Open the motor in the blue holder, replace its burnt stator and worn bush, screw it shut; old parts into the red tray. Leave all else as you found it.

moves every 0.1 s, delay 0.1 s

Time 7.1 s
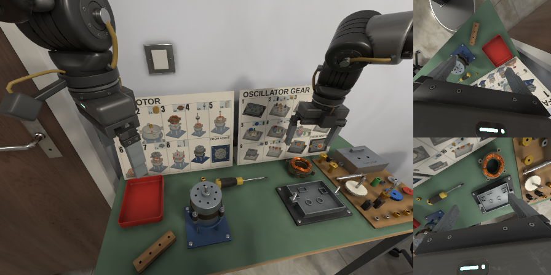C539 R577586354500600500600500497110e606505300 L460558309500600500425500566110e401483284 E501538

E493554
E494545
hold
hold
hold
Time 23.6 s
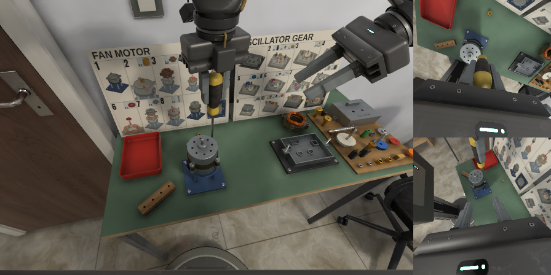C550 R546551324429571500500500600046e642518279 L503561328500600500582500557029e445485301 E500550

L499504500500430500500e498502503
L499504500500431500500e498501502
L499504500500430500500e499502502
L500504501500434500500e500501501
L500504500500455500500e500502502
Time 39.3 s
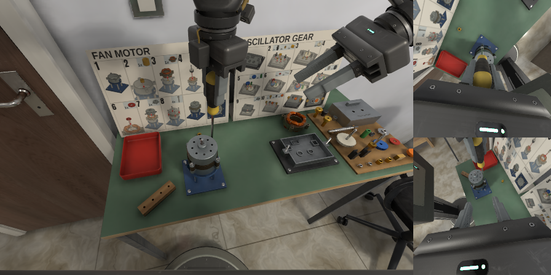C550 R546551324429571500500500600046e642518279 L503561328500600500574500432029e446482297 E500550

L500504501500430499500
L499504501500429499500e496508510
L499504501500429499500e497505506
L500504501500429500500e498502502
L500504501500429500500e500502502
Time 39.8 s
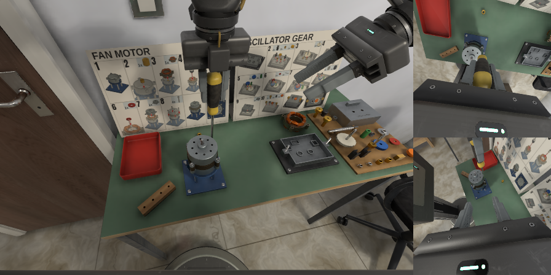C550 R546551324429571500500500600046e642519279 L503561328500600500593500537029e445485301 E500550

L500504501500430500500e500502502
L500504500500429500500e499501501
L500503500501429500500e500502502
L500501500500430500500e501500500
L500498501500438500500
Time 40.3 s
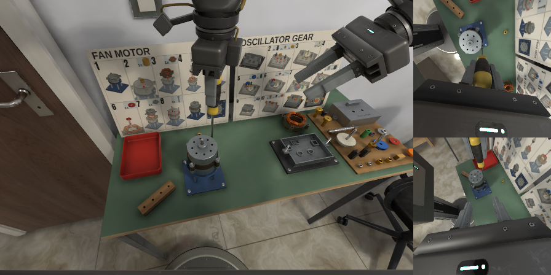C550 R546551324429571500500500600046e642518279 L503561327500600500507500600029e445484300 E500550

L500497501500479500500
L500496500500527500500
L500497499501559500500
L500498499501568500500
L500499500500569500500
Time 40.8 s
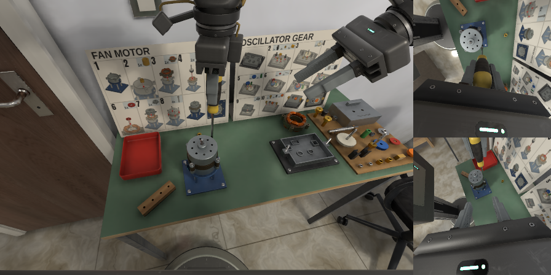C550 R546551324429571500500500600046e642518279 L503560327500600501538500592029e446482298 E500550

L500500501500569500500e503488486
L500500500500569500500
L500499500500569500500
L500499499500569500500
L500500500500569500500e505490485
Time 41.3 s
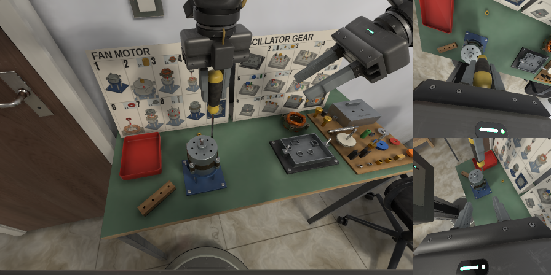C550 R546552324429571500500500600046e642519279 L503560328500600500600500505029e448477291 E500550

L500500500500569499500
L500500500500569499500
L500499500500569500500
L500499500500569500500e505496492
L500499500500569500500e502499497
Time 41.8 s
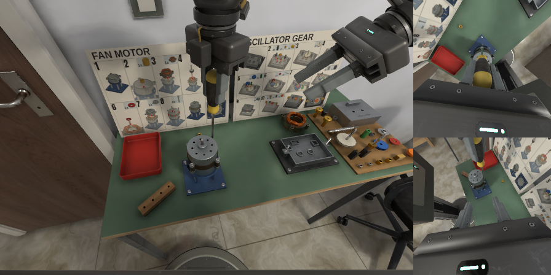C550 R546552324429571500500500600046e642519279 L503560328500600500549500413029e451474285 E500550

L500500500500569500500e499501501
L499500500500569500500e500501501
L500500499500570500500e501500499
L500499499500569500500e501500500
L500500499500569500500e500501501
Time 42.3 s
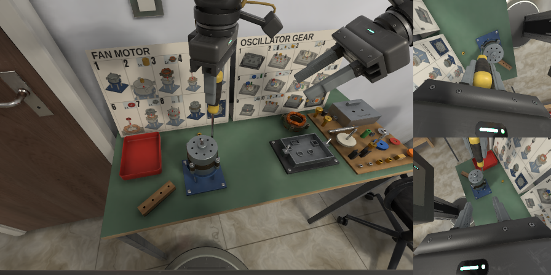C550 R546551324429571500500500600046e642518279 L503560327500600500442500419029e451474285 E500550

L500503500500569500500
L500507500500565500500e504499498
L500506500500544500500
L500505500500520500500
hold
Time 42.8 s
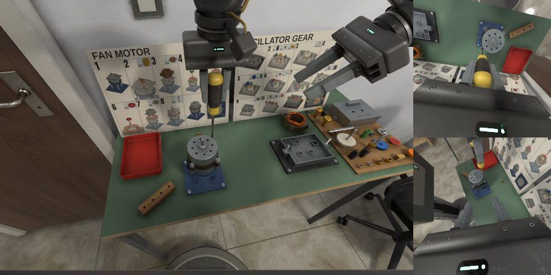C550 R546552324429571500500500600046e642519279 L503561328500600500401500489029e452473285 E500550

hold
L500504500500500500500
L500504500500487500500
L500504500500463500500
L500504501500441500500
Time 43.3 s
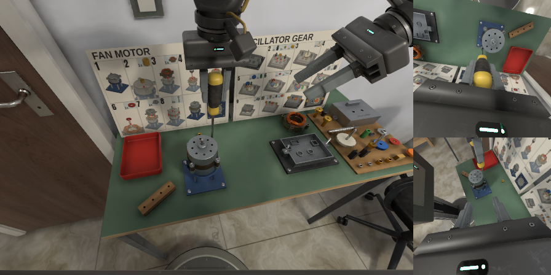C550 R546552324429571500500500600046e642519279 L504561328499600500404499472029e451474286 E500550

L500504501500431499500
L499504501500430499500
L499504501500429499500
L500504501500429499500
L500504501500429499500
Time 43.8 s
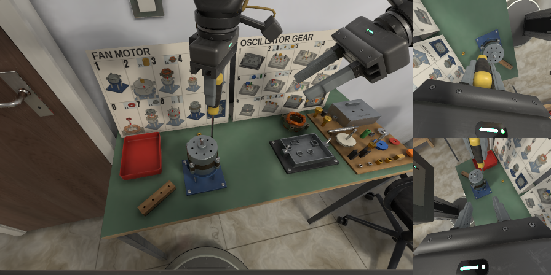C550 R546552324429571500500500600046e642519279 L503561328499600500482500402029e448478293 E500550

L500504501500429499500
L500504501500429499500e493512515
L500504501500430499500
L500504501500430499500
L500504501500430499500e495512514
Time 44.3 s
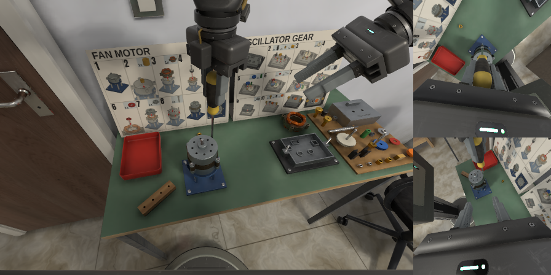C550 R546551324429571500500500600046e642518279 L503561328500600500580500441029e446483299 E500550

L499504501500429499500e496507508
L499504501500429499500e497503504
L500504501500429500500e498503504
L500504501500429500500e500501502
L500504501500430500500e500503503
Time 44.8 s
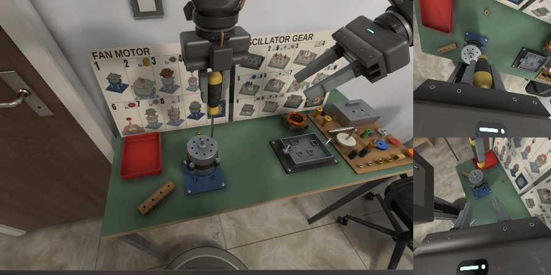C550 R546551324429571500500500600046e642519279 L503561328500600500588500548029e445485301 E500550

L500504500501430500500e499501501
L500504500501429500500e499502502
L500502500500429500500e500500501
L500500501500430500500e501498498
L500498501500456500500
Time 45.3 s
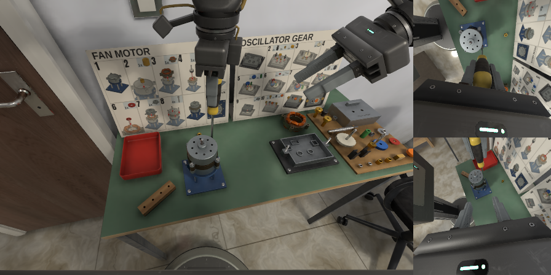C550 R546552324429571500500500600046e642519279 L503561327500600500496500600029e445484300 E500550

L500496500500504500500
L500496500501546500500
L500497500501565500500
L500499499500568500500
L500499500500569500500
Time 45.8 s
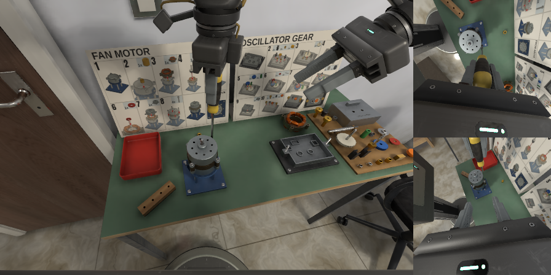C550 R546552324429571500500500600046e642519279 L503560328500600500548500588029e446481296 E500550

L500500500500569500500e503489485
L500500500500569500500
L500500500500569500500
L500499500500569500500
L500499500500569500500e506490484
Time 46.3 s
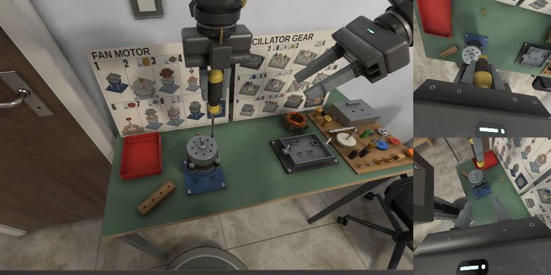C550 R546551324429571500500500600046e642518279 L503560328500600500600500494029e448476290 E500550

L500499500500569499500
L499500500500569500500e504494490
L500500500500569500500e501499497
L500500500500569500500e501500500
L500500500500569500500e501500499
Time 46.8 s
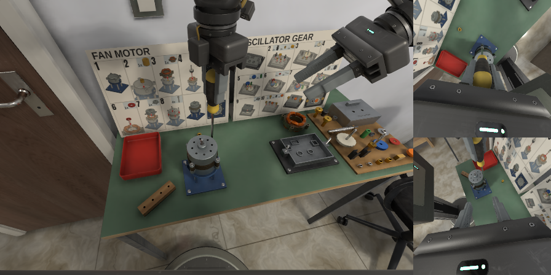C550 R546551324429571500500500600046e642518279 L504560328500600500538500407029e450474286 E500550

L500499500500568500500e501499499
L500500499500569500500e500501500
L500499499500569500500e501500499
L500500500500569500500e500500500
L500501500500569500500
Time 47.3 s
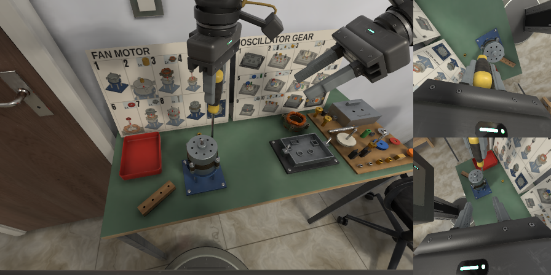C550 R546551324429571500500500600046e642518279 L503560327500600500434500425029e450474285 E500550

L500506500500570500500
L499507499500556500500
L500505500500532500500
hold
hold
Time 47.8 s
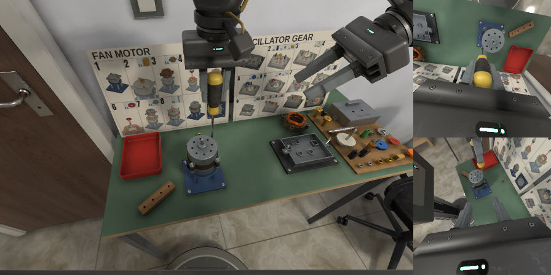C550 R546552324429571500500500600046e642519279 L504561328499600500401500489029e453473283 E500550

hold
L500504500500475500500
L500504500500450500500
L499504501500433499500
L499504501500430499500
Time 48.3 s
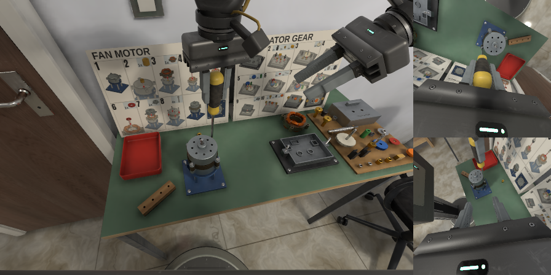C550 R546552324429571500500500600046e642519279 L504561328499600500418499443029e451474286 E500550

L499504501500430499500
L500504501500429499500
L500504501500429499500
L500504501500429499500
L500504501500429499500
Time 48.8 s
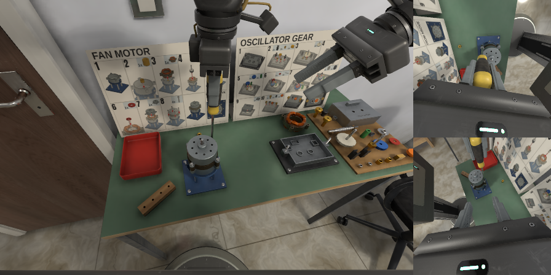C550 R546551324429571500500500600046e642519279 L503561328499600500515500401029e448479293 E500550

L500504501500429499500
L500504501500430499500
L499504501500430499500
L499504501500429499500e494512514
L499504501500429499500e496507508
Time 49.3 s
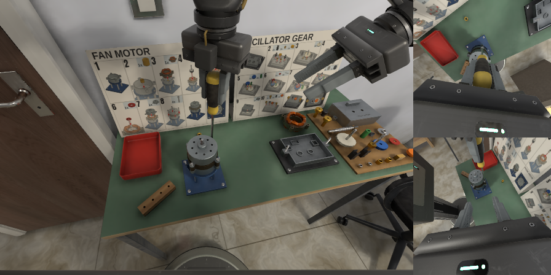C550 R546551324429571500500500600046e642519279 L503561328500600500596500471029e445484300 E500550

L499504501500430500500e498504505
L500504501500430500500e499502502
L500504501500429500500e499502502
L500504501500429500500e499502502
L500504500501429500500e499501501
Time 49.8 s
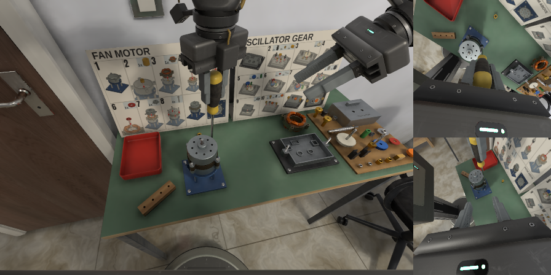C550 R546551324429571500500500600046e642519279 L503561328500600500567500574029e445484300 E500550

L500503500501430500500e499502503
L500501500500430500500e500500500
L500498501500438500500
L500497501500479500500
L500496500500526500500
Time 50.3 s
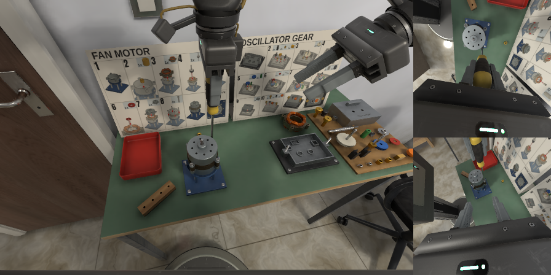C550 R546552324429571500500500600046e642518279 L503561327500600500481500598029e445485300 E500550

L500497500501559500500
L500498499501568500500
L500499500500569500500
L500499500500568500500e502489486
L500500500500569500500
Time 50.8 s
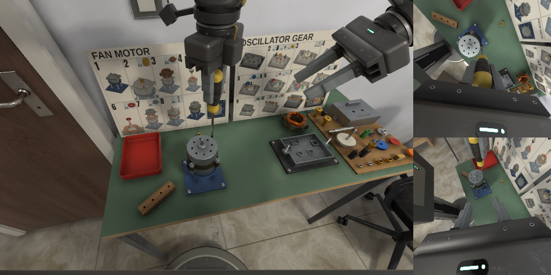C550 R546551324429571500500500600046e642518279 L503560328500600500574500567029e446480295 E500550

L500500500500569500500
L500500500500569500500e505489485
L500499500500569499500
L500499500500569499500
L500499500500569500500
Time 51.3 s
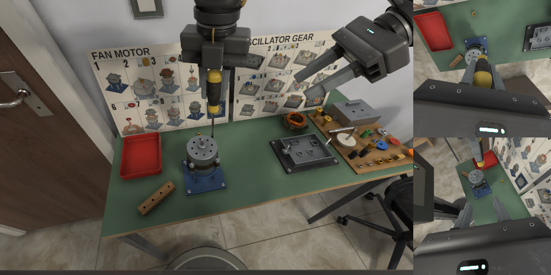C550 R546552324429571500500500600046e642519279 L503560328501600500592499462029e448475288 E500550

L499500500500569500500
L500500500500569500500e504497494
L500500500500569500500e501499498
L501499500500570500500e501501500
L500499500500569500500e501500499
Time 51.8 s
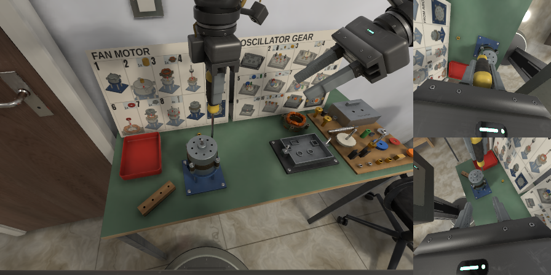C550 R546552324429571500500500600046e642518279 L503560328500600500506500400029e450474285 E500550

L500500499500569500500e501500499
L500500499500569500500e500500500
L500500499500569500500e500501501
L500503500500569500500
L499507500500565500500
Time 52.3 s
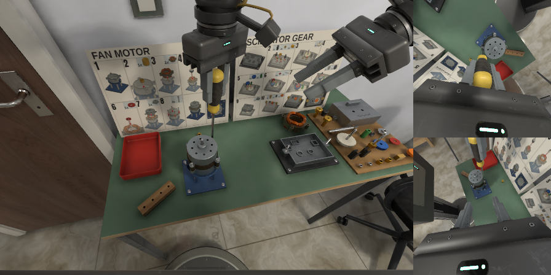C550 R546551324429571500500500600046e642518279 L504560327500600500412500452029e451474285 E500550

L499506500500544500500
L500505500500521500500
hold
hold
hold
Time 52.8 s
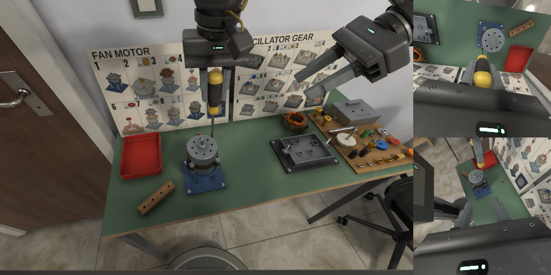C550 R546551324429571500500500600046e642518279 L503561328500600500401500490029e452473283 E500550

L500504500500474500500
L500504500500449500500
L500504501500432500500
L499504501500430499500
L499504501500430499500
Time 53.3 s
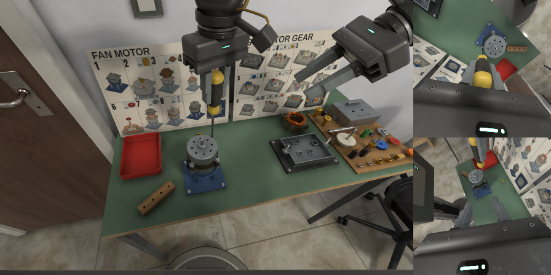C550 R546551324429571500500500600046e642518279 L504561328499600500432499427029e450475288 E500550

L499504501500429499500
L500504501500429499500
L500504501500429499500
L500504501500429499500
L500504501500430499500
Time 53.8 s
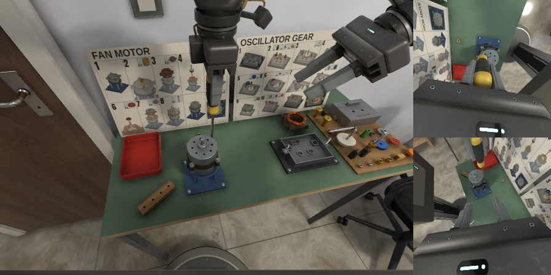C550 R546551324429571500500500600046e642518279 L503561328499600500537500407029e447480295 E500550

L499504501500430499500
L499504501500429499500
L499504501500429499500e495508511
L500504501500429499500e497505507
L500504501500429500500e498501502
